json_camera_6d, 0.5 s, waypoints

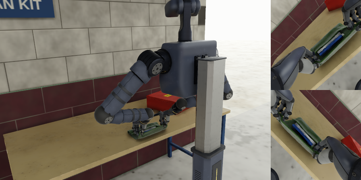R 202 249 1537, -5 94 33, -76 -26 60, 0, tips 16 44 123, 21 58 126, 4 57 125, -13 52 121, -28 54 109. L 39 284 1432, -1 93 37, 41 34 -85, 0, tips 17 -45 123, 24 -56 126, 4 -53 124, -12 -50 122, -28 -51 109. Base. Camera 697, -4 -97 -25
{"right": {"position": [0.202, 0.249, 1.537], "rotation": [-0.651, 0.222, -0.725, -0.757, -0.256, 0.601], "gripper": 0.000, "thumb": [0.016, 0.044, 0.123], "index": [0.021, 0.058, 0.126], "middle": [0.004, 0.057, 0.125], "ring": [-0.013, 0.052, 0.121], "little": [-0.028, 0.054, 0.109]}, "left": {"position": [0.039, 0.284, 1.432], "rotation": [0.912, -0.139, 0.386, 0.410, 0.339, -0.847], "gripper": 0.000, "thumb": [0.017, -0.045, 0.123], "index": [0.024, -0.056, 0.126], "middle": [0.004, -0.053, 0.124], "ring": [-0.012, -0.050, 0.122], "little": [-0.028, -0.051, 0.109]}, "base": [0.000, 0.000, 0.000]}

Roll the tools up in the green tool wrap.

{"right": {"position": [0.216, 0.279, 1.527], "rotation": [-0.650, 0.223, -0.726, -0.749, -0.348, 0.564], "gripper": 0.000, "thumb": [0.017, 0.055, 0.118], "index": [0.021, 0.048, 0.122], "middle": [0.004, 0.055, 0.123], "ring": [-0.013, 0.052, 0.121], "little": [-0.028, 0.054, 0.109]}, "left": {"position": [0.053, 0.316, 1.422], "rotation": [0.914, -0.138, 0.383, 0.403, 0.428, -0.809], "gripper": 0.000, "thumb": [0.019, -0.069, 0.110], "index": [0.019, -0.039, 0.117], "middle": [0.005, -0.049, 0.122], "ring": [-0.012, -0.051, 0.122], "little": [-0.028, -0.052, 0.109]}, "base": [0.000, 0.000, 0.000]}
